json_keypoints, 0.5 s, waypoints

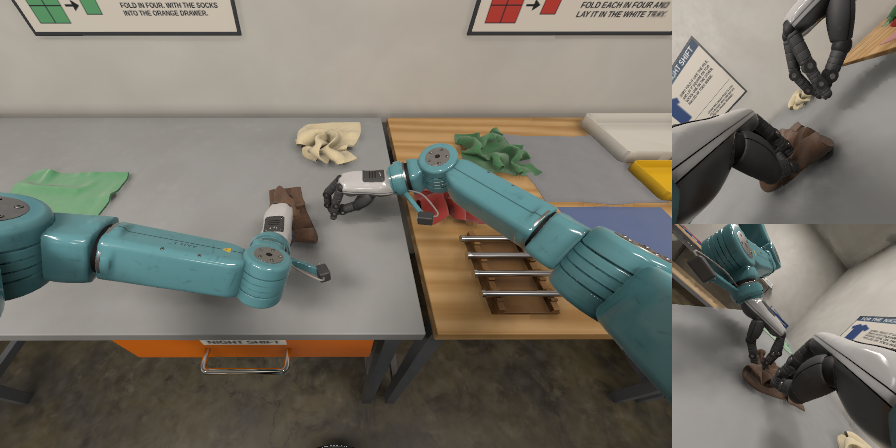R 577 5 881, 3 51 -86, 6 85 52, 0, tips 11 48 121, 21 44 123, 2 50 125. L 556 105 844, 46 4 -89, -88 -10 -46, 4, tips 16 -35 124, 22 -54 127, 6 -55 125. Base. Head 0 49. Camera 163 0 1317, 66 0 -75, 0 -100 0
{"right": {"points": [573.4, -57.0, 983.6, 576.8, -3.7, 875.6, 577.9, 13.4, 885.9], "thumb": [11.4, 47.5, 120.8], "index": [21.2, 44.4, 123.4], "middle": [2.0, 50.5, 124.9]}, "left": {"points": [501.0, 99.8, 950.5, 545.1, 103.9, 838.3, 566.6, 106.3, 849.6], "thumb": [15.7, -35.3, 124.3], "index": [22.1, -54.4, 126.5], "middle": [6.3, -54.9, 125.5]}, "base": [0.0, 0.0, 0.000], "head": [0.001, 0.850]}

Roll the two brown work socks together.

{"right": {"points": [572.5, -60.5, 984.5, 576.5, -7.3, 876.5, 577.8, 9.8, 886.8], "thumb": [12.6, 42.4, 122.0], "index": [23.8, 49.4, 125.3], "middle": [2.9, 50.5, 126.1]}, "left": {"points": [496.6, 98.1, 948.2, 541.1, 103.1, 836.4, 558.8, 105.3, 845.4], "thumb": [20.2, -74.6, 103.2], "index": [17.8, -24.6, 110.6], "middle": [5.0, -41.7, 118.1]}, "base": [-0.1, 0.0, 0.000]}
